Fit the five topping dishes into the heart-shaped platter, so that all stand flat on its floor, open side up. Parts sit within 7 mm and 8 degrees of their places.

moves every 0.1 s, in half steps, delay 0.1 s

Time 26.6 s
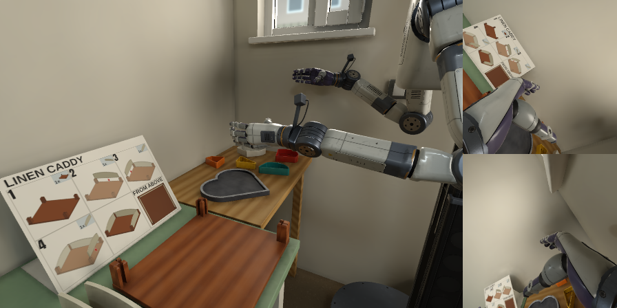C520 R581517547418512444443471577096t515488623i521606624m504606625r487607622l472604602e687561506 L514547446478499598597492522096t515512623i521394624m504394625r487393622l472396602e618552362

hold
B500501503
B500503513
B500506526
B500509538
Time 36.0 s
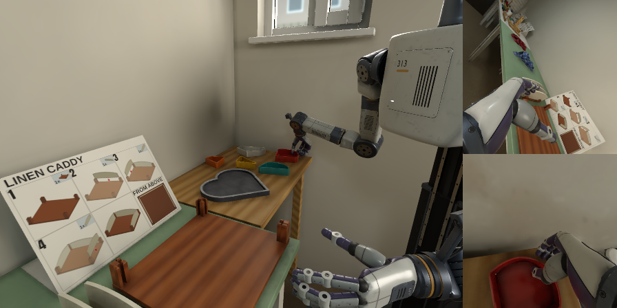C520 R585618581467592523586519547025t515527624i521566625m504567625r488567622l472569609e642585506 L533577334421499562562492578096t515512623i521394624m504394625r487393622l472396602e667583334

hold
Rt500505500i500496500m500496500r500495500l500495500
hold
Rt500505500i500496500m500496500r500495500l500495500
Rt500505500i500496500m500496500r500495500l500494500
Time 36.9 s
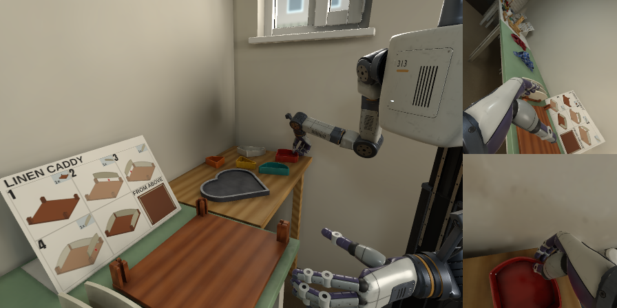C520 R585618581467592523586519547006t515537625i521557625m504559625r488556622l472557609e641585506 L533577334421499562562492578096t515512623i521394624m504394625r487393622l472396602e667583334

Rt500505500i500495500m500496500r500495500
Rt500500499i500495500m500495500
Ri500500499m500495500
Rt500504499i500497499m499500500r500497500l500497500
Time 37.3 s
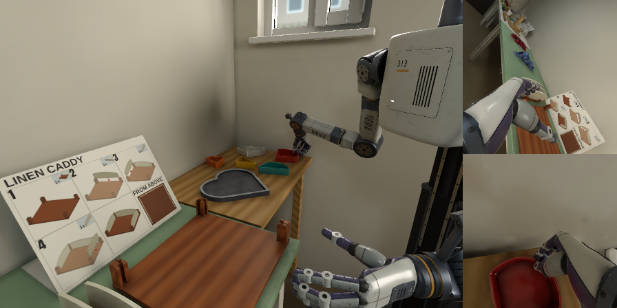C520 R585618581468592523586519547002t515537625i521554626m504554626r488551622l472553609e642585506 L533577334421499562562492578096t515512623i521394624m504394625r487393622l472396602e667583334

Rt501520494i499492497m500499499
Rt504533486i499484494m501495497
Rt505541478i498479490m501491495r501494497
Rt505538478i498478489m501490494
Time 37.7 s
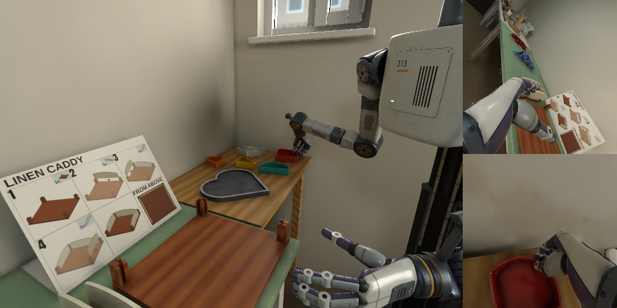C520 R585618581468592523586519547000t516541625i522554626m504554625r487550623l472551609e641585506 L533577334421499562562492578096t515512623i521394624m504394625r487393622l472396602e667583334

R501494502i496478489r501493496
R500484500
R500464500i498477489m500490495
R500440500
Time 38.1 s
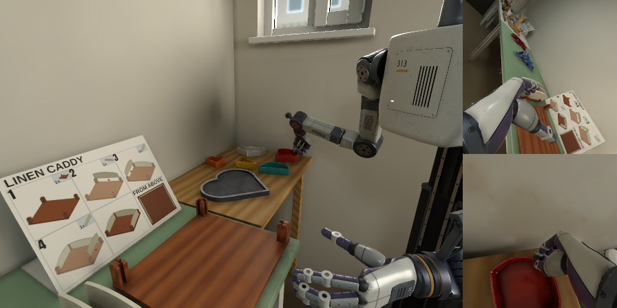C520 R585616581468592523587518547000t516541624i523554626m505554624r487549621l472551609e641585506 L533577334421499562562492578096t515512623i521394624m504394625r487393622l472396602e667583334

R494428494501494502500e501488523
R483430485501486502500
R463448469500474500500
R442470452498460501500
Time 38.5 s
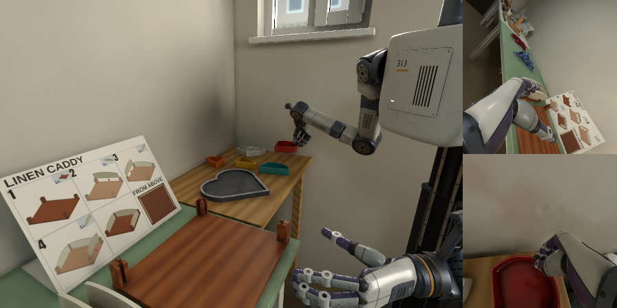C520 R582603579466592522583518552000t516542624i521555626m503553624r487548621l472551609e642583510 L533577334421499562562492578096t515512623i521394624m504394625r487393622l472396602e667582334

R425486437499448503500t504537479i498476488r501496499e509496503
R416496431499442503500e511494505
R415498429499440503500e504494509
R413498430498440504500r501498499e496494512
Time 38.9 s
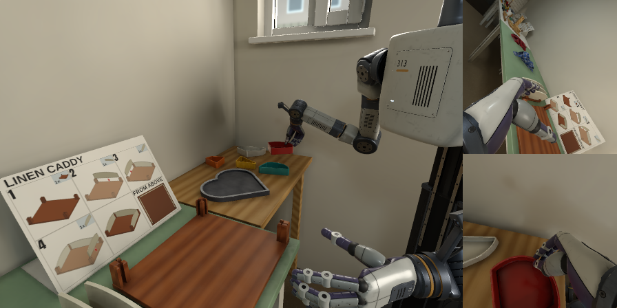C520 R567601566461592509561518577000t516542624i522554626m503553624r487548622l472551609e643582511 L533577334421499562562492578096t515512623i521394624m504394625r487393622l472396602e667582334

R413500430497438502500e492494517
R411500430497438502500e485492522
R411498430498438504500r501495498e479492526
R411498430498440504500e473492528
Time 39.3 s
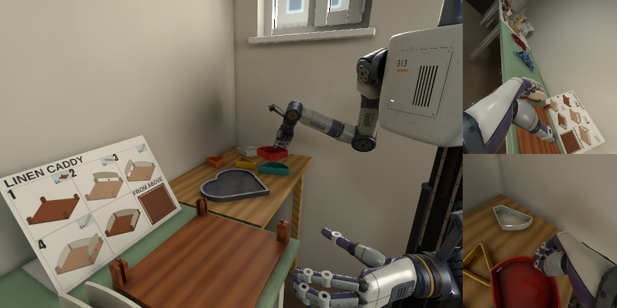C520 R550601552460591491523520595000t516542624i522554626m503553625r487549622l472551609e641581514 L533577334421499562562492578096t515512623i521394624m504394625r487393622l472396602e667582334

R412498431497440502500e465490530
R412498431497440502500t503537479i497476488r501497498e456488531
R409498431497438502500e447488532
R411498430498440501500e442488531
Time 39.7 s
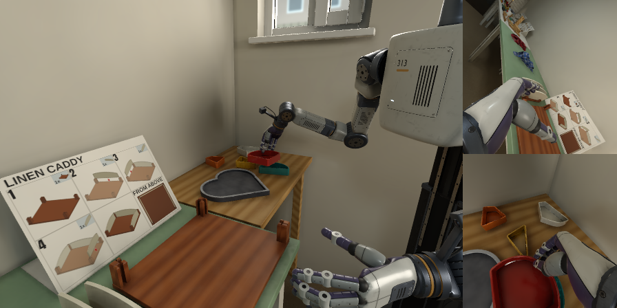C520 R533601537467591475483521596000t516542624i522554626m503553625r487548622l472551609e634579520 L533577334421499562562492578096t515512623i521394624m504394625r487393622l472396602e667582334

R408498429498440501500r502494497e433484530
R408498429497440502500e425482528
R407498427496438501500
R408498429496440501500
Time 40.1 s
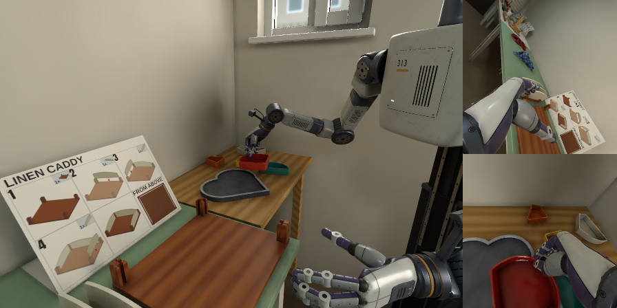C520 R515601522480590462445521581000t516542624i521554626m503553625r488548621l472551609e621576526 L533577334421499562562492578096t515512623i521394624m504394625r487393622l472396602e667582334

R405498428496440501500
R405498428497440499500
R408496429497440499500
R407496427497440499500
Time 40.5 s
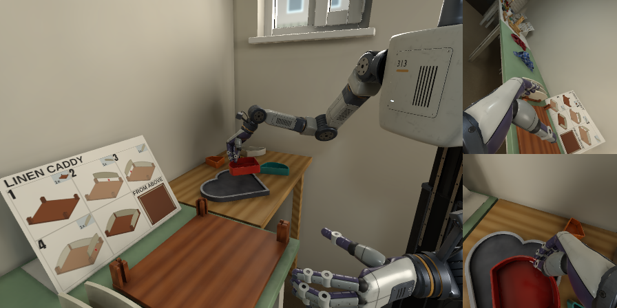C520 R497602508498590456417523552000t516542624i521554626m503553625r488548621l472551609e602572528 L533577334421499562562492578096t515512623i521394624m504394625r487393622l472396602e667583334

R407498427496440501500
R405500424496440501500r501496498
R410510428497444499500
R418526434500448500500
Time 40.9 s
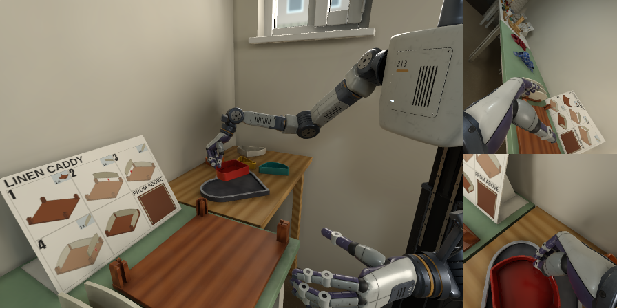C520 R480602493516589458404524514000t516542624i521554626m503553625r488548621l472551609e580566521 L533577334421499562562492578096t515512623i521394624m504394625r487393622l472396602e667583334

R436534446500458500500
R461532466498474501500
R482522483498488501500
hold
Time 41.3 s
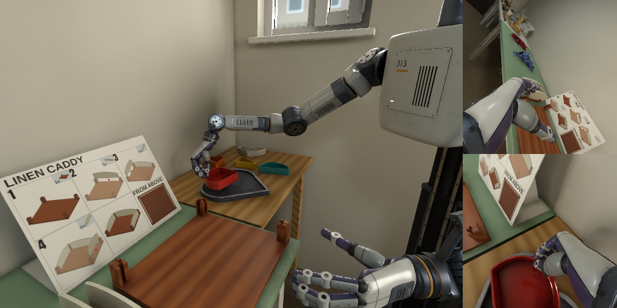C520 R469609484527589463404524489000t516542624i521554626m503553625r488548621l472551609e563560508 L533577334421499562562492578096t515512623i521394624m504394625r487393622l472396602e667583334

R499500498
hold
hold
hold
R500502500501500502500
